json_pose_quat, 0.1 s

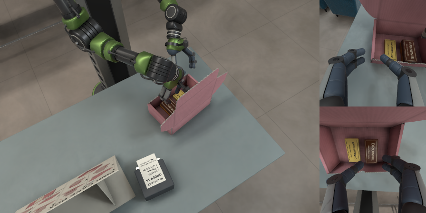R 529 -45 138, 3 -6 -100, 11 -99 6, 42, tips 0 -30 145, 12 30 146, -12 30 146. L 457 110 116, 70 1 -72, 2 -100 0, 35, tips 0 26 146, 12 -25 147, -12 -25 146. Base. Camera 927 -395 1004, -40 28 -87, 64 77 -4
{"right": {"position": [0.529, -0.045, 0.138], "rotation": [0.031, 0.998, 0.054, 0.011], "gripper": 0.042, "thumb": [0.000, -0.030, 0.145], "index": [0.012, 0.030, 0.146], "middle": [-0.012, 0.030, 0.146]}, "left": {"position": [0.457, 0.110, 0.116], "rotation": [0.002, -0.926, -0.007, -0.376], "gripper": 0.035, "thumb": [0.000, 0.026, 0.146], "index": [0.012, -0.025, 0.147], "middle": [-0.012, -0.025, 0.146]}, "base": [0.000, 0.000, 0.000]}

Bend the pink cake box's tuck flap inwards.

{"right": {"position": [0.535, -0.041, 0.168], "rotation": [0.088, 0.980, 0.161, 0.074], "gripper": 0.040, "thumb": [0.000, -0.025, 0.144], "index": [0.012, 0.027, 0.146], "middle": [-0.012, 0.026, 0.146]}, "left": {"thumb": [0.000, 0.027, 0.145], "index": [0.012, -0.026, 0.147], "middle": [-0.012, -0.026, 0.146]}}
